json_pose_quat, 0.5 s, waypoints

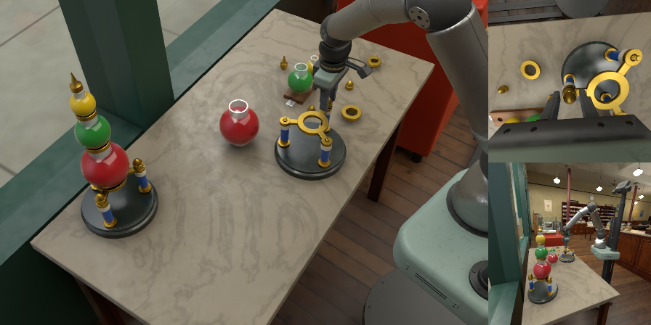R 500 7 138, 0 0 -100, -26 97 0, 34. Base. Camera -106 814 1085, 49 -41 -77, -67 -74 -3
{"arm": {"position": [0.500, 0.007, 0.138], "rotation": [0.001, -0.132, 0.991, 0.000], "gripper": 0.034}, "base": [0.000, 0.000, 0.000]}

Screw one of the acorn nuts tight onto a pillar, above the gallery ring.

{"arm": {"position": [0.499, 0.007, 0.138], "rotation": [0.001, -0.545, 0.838, 0.000]}}
